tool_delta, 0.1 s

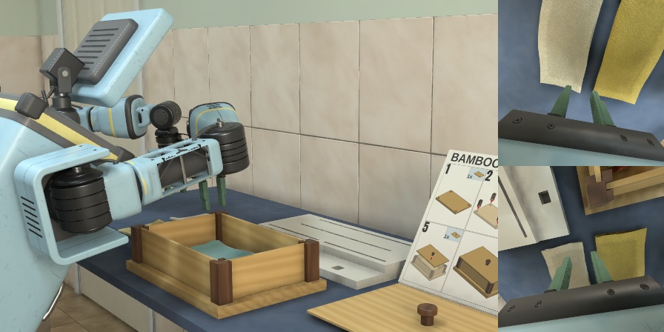R -96 402 1796, 8 100 3, -81 8 -58, 37. L -210 400 1962, 8 100 4, -82 9 -57, 36. Base. Camera 503, 0 17 99, 100 2 0

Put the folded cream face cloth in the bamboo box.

R489499529500500500500 L489499530500500500500 B500500500
